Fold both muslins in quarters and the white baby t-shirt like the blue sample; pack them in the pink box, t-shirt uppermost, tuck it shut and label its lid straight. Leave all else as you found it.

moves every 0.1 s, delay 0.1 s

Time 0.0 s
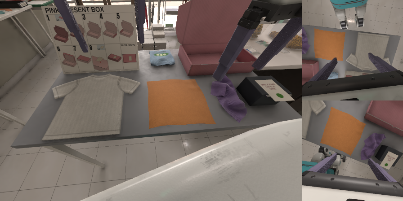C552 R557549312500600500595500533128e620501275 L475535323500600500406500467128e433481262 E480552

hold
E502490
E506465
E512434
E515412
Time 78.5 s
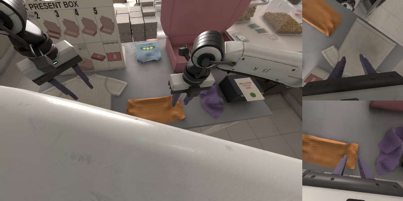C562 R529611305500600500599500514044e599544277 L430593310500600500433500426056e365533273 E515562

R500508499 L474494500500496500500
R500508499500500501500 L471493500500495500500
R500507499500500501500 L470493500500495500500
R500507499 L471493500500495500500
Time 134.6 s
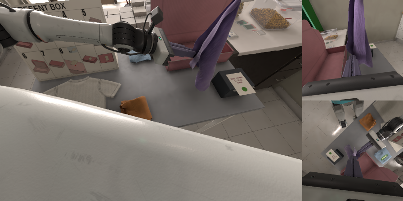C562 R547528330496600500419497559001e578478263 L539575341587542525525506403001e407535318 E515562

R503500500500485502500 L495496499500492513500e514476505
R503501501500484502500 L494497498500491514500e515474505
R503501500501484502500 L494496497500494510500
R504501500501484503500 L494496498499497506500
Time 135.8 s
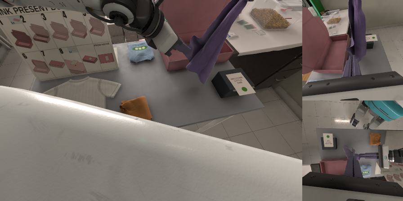C562 R552529330485599498402485489001e588485264 L530567336569566531535508407001e409517317 E515562

R504502500502484503500 L493493494497500503500e497489496
R505502500502484503500 L493493494497500503500
R505502500502484503500 L493493494498499503500
R504502499502484503500e504504500 L493493494498500503500
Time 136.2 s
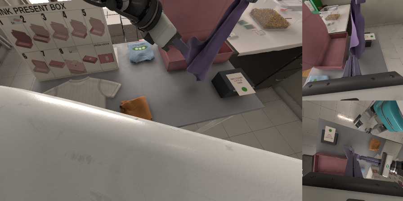C562 R554530330481598497409481464001e591487265 L527564334566570529535506406001e408513315 E515562

R504502499503484503500e506503499 L493494494497501504500
R504502500504484504500e510505497 L494493494497501505500
R504504500505485505500e512507497 L495493494498501506500
R504504500505485505500e512508496 L495493494498502507500
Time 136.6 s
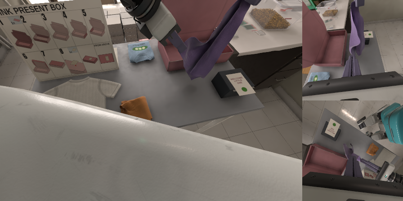C562 R556532330476597498421479442001e595490264 L524561331561575525533505406001e408509314 E515562

R504504500505485505500 L494493495497502506500
R504505500505485504500 L493493494497501506500
R504505500505485504500 L494493494498501506500
R504506499505485505500 L495493494498502506500
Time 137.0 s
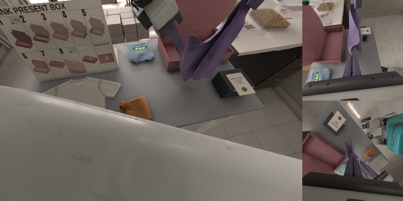C562 R558534330470595499438479424001e600493263 L521558328554582521530504405001e410506314 E515562

R504506499505484505500 L495494494497502506500
R504507499505484504500 L494493494497502506500
R504507500505485504500 L494493494498502506500
R504508500505485504500 L495493494498502506500
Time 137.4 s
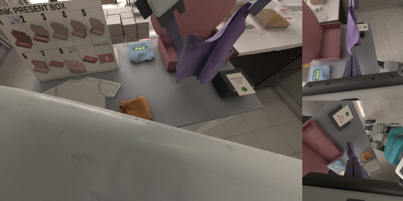C562 R560537330463593498460483410001e604498262 L519555326547587516527503404001e413503313 E515562

R504508499505485505500 L495493494497501506500
R504508499505485505500 L495493493497501506500
R504508500505485504500 L495493494498502506500
R504508500504486503500 L495493494498502506500
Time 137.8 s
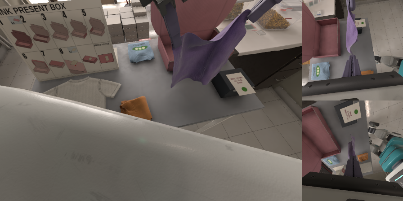C562 R561540329458591496483488402001e607503263 L516552323539592512524502403001e416500313 E515562

R503507499504488504500 L496494495498501505500
R503507499504489504500 L497495495498501505500
R503507499504489503500e502504500 L497495495498502504500
R503507500503490502500 L497495496498501504500e505492497
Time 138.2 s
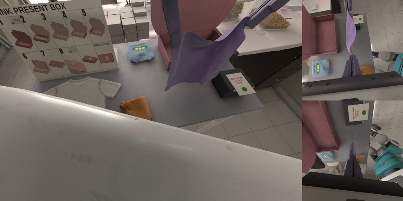C562 R563543329454588494501494400001e608506263 L515549321532594508521501402001e419497313 E515562

R502505500503491502500 L497496496498501503500
R502505499502492502500 L497497496499501503500
R502504500502494502500 L498497497499501503500
R501504500502495502500 L499497498
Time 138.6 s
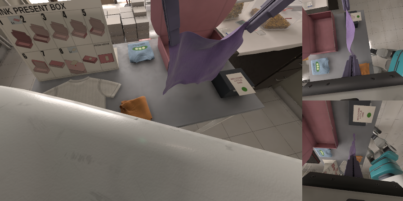C562 R564546329452587491513498401001e608508264 L514548319527596506520500402001e421495312 E515562

R501503500502496501500 L499498499499500502500
R500502500501496501500 L499498499
R500501500 L499499499
R500501500500499500500
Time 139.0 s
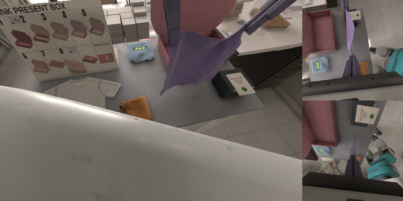C562 R564547329451587490518500402001e608509264 L513547319526597505520500402001e422494312 E515562

hold
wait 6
R500501502500499501500 L499501502500501502500
R499501505 L497501505499501503500
R498502510500500501500 L496502509499500504500
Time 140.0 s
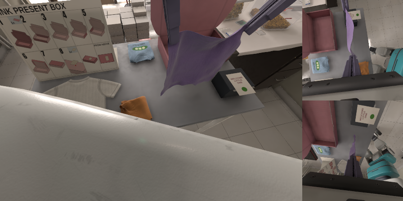C562 R564547330451586490519500402001e608509265 L513547319524597505519500402001e423494312 E515562

R497503513500500501500 L494503513499500505500
R497503514 L493503514499500506500
R497503515500500501500 L493503513499500507500
R497503515 L493503513499500507500
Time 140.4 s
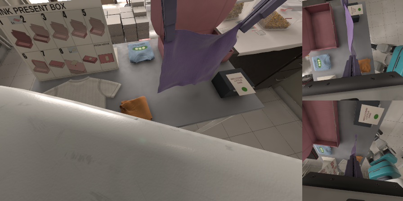C562 R563548335449586490519500402001e602510271 L510548325516599503519500402001e427495313 E515562

R497503514501500501500 L494503513499500506500
R497502511501500501500 L495502511499500505500
R498502507 L497501507
L498501503500500502500
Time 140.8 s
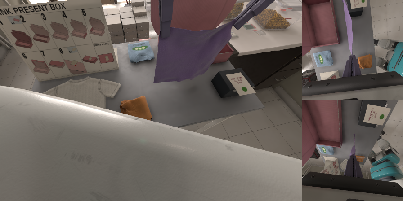C562 R562549340448585490519500402001e598511275 L508549330507600501519500402001e430495314 E515562

hold
hold
hold
hold
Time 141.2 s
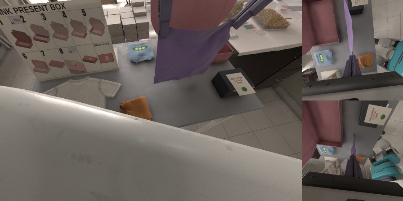C562 R562549341448585490519501402001e597511275 L507549330506600501519500402001e431495314 E515562

hold
hold
hold
hold
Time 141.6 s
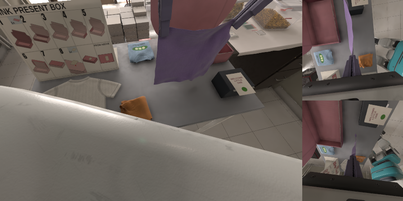C562 R562549341448585490519501402001e598511275 L507549330506600501519500402001e431495314 E515562

hold
hold
hold
hold
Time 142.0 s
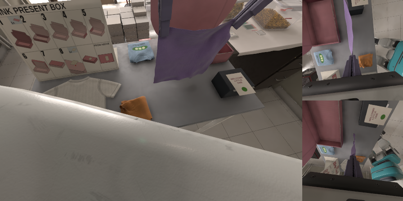C562 R562549341448585490519501402001e598511275 L507549330506600501519500402001e431495314 E515562

hold
hold
hold
hold
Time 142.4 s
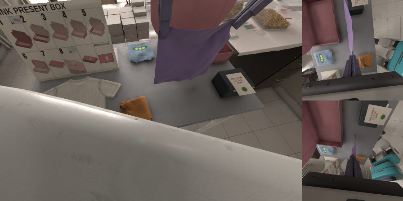C562 R562549341448585490519501402001e598511275 L507549330506600501519500402001e431495314 E515562

L500500500501500500500
R500501500501499501500 L500501500502500500500
R501502500504499502500 L500502499503500501500
R501503500506500502500 L500503499505500502500
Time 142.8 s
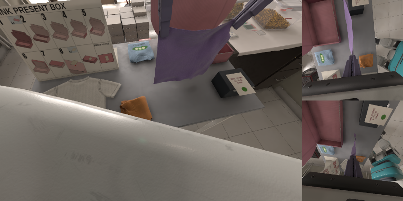C562 R562550341447584492520503402001e600512273 L508550330506600504519503402001e431494313 E515562

R501504498508500502500 L500504498508500503500
R501506498509500503500 L500506497510500503500
R502508497511500504500 L501508496511500503500
R502510495512500504500 L501510495511500503500
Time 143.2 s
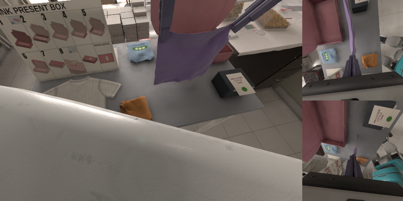C562 R562553340444583504519518404001e610515265 L508553329502598518519518403001e432491312 E515562

R502511492509500503500 L501512492509500503500
R502513489506500502500 L502514489506500502500
R503516484504500501500 L503516484504500501500
R505518479e516506477 L504518479
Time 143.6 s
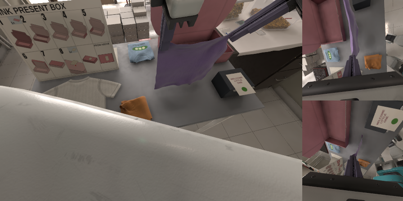C562 R563559335441580513518529406001e619520254 L508559324499596529518528406001e435490311 E515562

R505519476501499500500 L505519476501500500500
R505520475 L505521476501500500500e513497498
R505521476499500500500 L505521477500500500500
R505520478498500500500 L505520478498500500500
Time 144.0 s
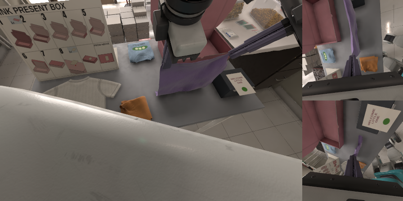C562 R565567324441580514519530406001e625523244 L510568314498595530518530406001e440489310 E515562

R504520480496500499500 L504520479495500499500
R504521481495500499500 L504521480494500499500
R504521481494499499500 L504520481494500499500
R505521481494500499500 L504521482495500499500
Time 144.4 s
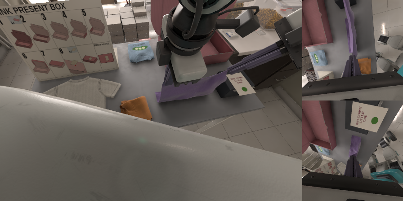C562 R567577316442581508519523405001e628527238 L512577305499597523519522404001e443492312 E515562

R504519483495500498500 L504519483495500499500
R503517486495500499500 L503517485495500499500
R502514488496499499500 L502514489496500499500
R502511491497499499500 L502511492497500499500
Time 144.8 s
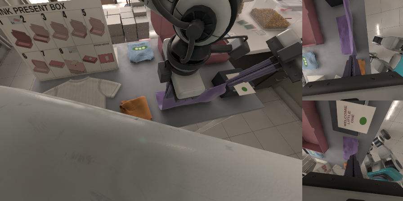C562 R568584309444583502520516403001e629529236 L513584298501599516519515403001e446496315 E515562

R501507494 L502507494
R501505497499500500500 L501504496
L500502498
hold
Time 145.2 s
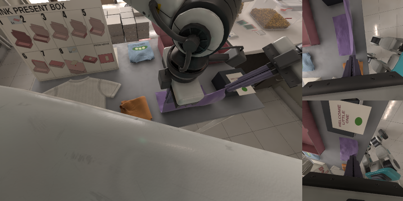C562 R569587307444583500520514403001e629530235 L514587296501599515519514403001e447498315 E515562

hold
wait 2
R499501501499500499500 L500501502499500500500
R499502502 L499502503498500500500
R498505504497501498500 L498505505496500499500
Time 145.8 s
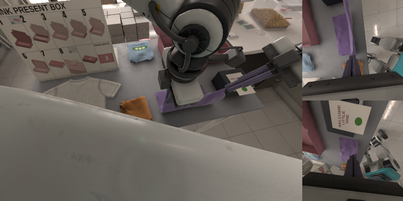C562 R568587308445583499520513403001e628529237 L514587297501599514519513403001e446498316 E515562

R497507506496501497500 L498507507494500498500
R496510509494500495500 L496510510492500498500
R496512511492500494500e488494528 L495512511491500498500
R496513512492500494500 L496513512490500498500
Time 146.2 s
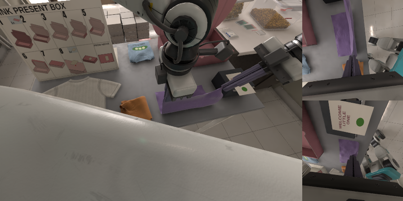C562 R567591311449586493520504402001e625528246 L512591300503600503519503402001e439505319 E515562

R495513513492500494500 L496514512489500498500
R495515512492500493500 L496515513488500498500
R496515512493500493500 L496515513489500498500
R496515512493500493500 L495515512489500497500
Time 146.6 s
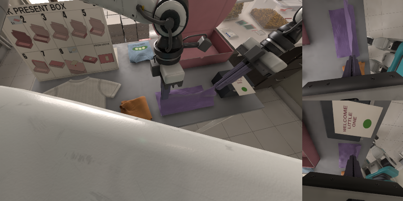C562 R565597316458589482520490402001e617528259 L511597306506599486519485403001e433516322 E515562

R496515512494500493500 L496515512488500497500
R496515512494499493500 L496515512488500497500
R497515511494499493500 L496515511488500498500
R497516511494499493500 L496516511488500498500
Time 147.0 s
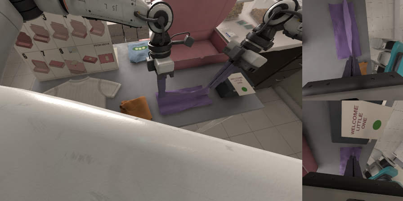C562 R564603322467590472519478404001e607530271 L509604311510594468518467407001e429526324 E515562

R497517511494499493500 L497516511489500497500
R497516511493498493500 L497515511489500497500
R497514510493498494500 L498513510490500498500
R498513507495499495500 L498511507492500499500
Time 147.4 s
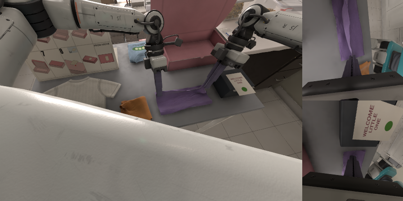C562 R562610326477590462518466408001e593535282 L508610316513587452516450415001e430536324 E515562

R499510505496499496500 L499509505494500499500
R499506504497499497500 L499506504496500499500
R499504502 L499504503497500499500
R500502500499500499500
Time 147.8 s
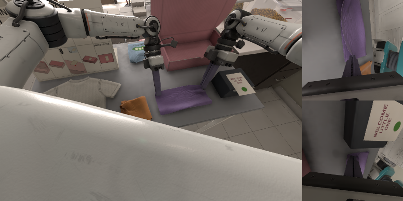C562 R562614329482588457517460410001e585538285 L507614318515582445516443419001e432540324 E515562

hold
hold
hold
R500500501500500500518 L500500500500500500518
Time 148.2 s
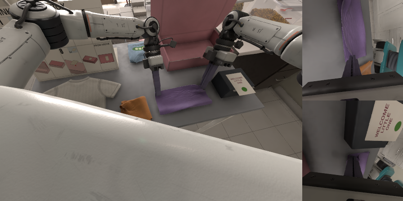C562 R562615329482588456517459410001e585538286 L507614318515582444515442420001e432540324 E515562

hold
hold
hold
hold
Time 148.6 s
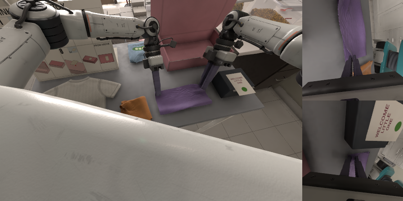C562 R562615329482588456517459410019e584538286 L507614318515582444515442420019e432540324 E515562

hold
R500500500501500500506 L500500500500500500506
hold
R499499502502499500500 L499499501501500501500
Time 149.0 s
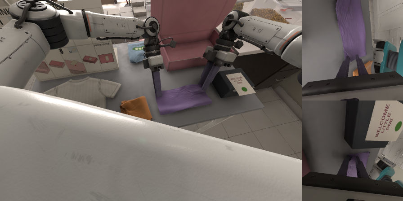C562 R562615329482589457517460410025e585538285 L507614318515582444515442420025e432540324 E515562

R499499503504499500500 L499499503502500501500
R499499504506499500500 L499499504504500501500
R500499505507499499500 L499499504505500501500
R499499505508499499500 L499499505507500502500
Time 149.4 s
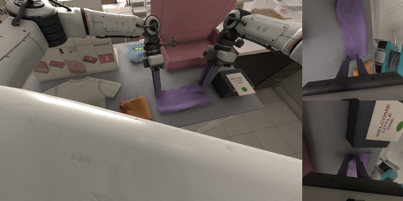C562 R561614331484592464518467407025e589535284 L507614320514585449516447417025e431538324 E515562

R499500506508499498500 L498500506509500502500e498485501
R500501507509499497500e510489494 L499500506511500502500e496484501
R500500507509499497500 L498500507511500502500
R499500507509499497500 L498500508511500502500
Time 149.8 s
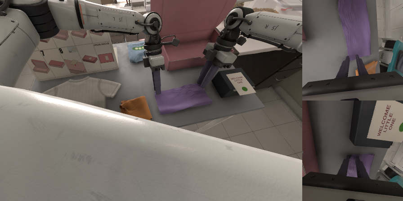C562 R561614333488596476519479404025e594531281 L506614323511592463518461410025e430532324 E515562

R499501508509499497500 L498502508511500503500
R499500510509499497500 L499501510511500503500
R499500511509500497500 L498501510511500502500
R499501510509500497500 L498501510511500502500
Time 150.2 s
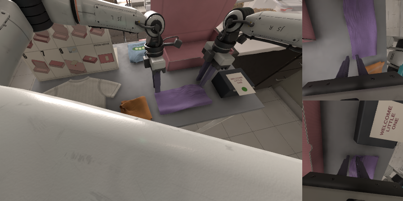C562 R561614338493599490519491402025e597528279 L505614327508597479519478404025e430527324 E515562

R499501508509499498500 L498501509510500502500
R499499506507499498500 L499499506509500502500
R499497503503500498500 L499497503507500502500
R499494501501500498500 L499494503505500501500
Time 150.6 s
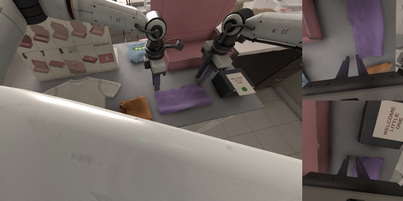C562 R560614340497600500520500402025e598526278 L505614330505600492519492402025e431524324 E515562

R500491501 L499491502504500501500
R499488500500500499500 L500489501503500501500
R499487500 L500488500503500501500
R499488500500500499500 L500489500503500501500
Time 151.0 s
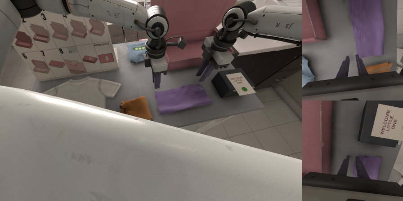C562 R560609340499600500520500402025e598523278 L504609330503600498519497402025e431520323 E515562

R499490500 L500490501
R499493500 L500493500501500500500
R499495500 L500495500501500500500
hold
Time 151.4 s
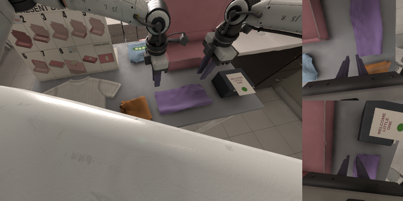C562 R560606340499600500520500402025e598522277 L504606330503600500519500402025e430518322 E515562

hold
R500500500
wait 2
R500500499500499499520 L499499500500500500520
R500500498500498499500 L498498500500501500500
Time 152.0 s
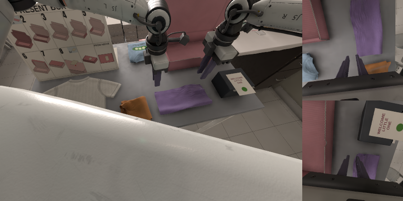C562 R560605340500600500521500402025e598521277 L504606330503600500519500402025e430518322 E515562

R500500497500496500500 L497496501
R501500496500494500500 L495494501500502500500
R501500495500491500500 L492492501500503501500
R501500493500488500500 L490491501500503501500
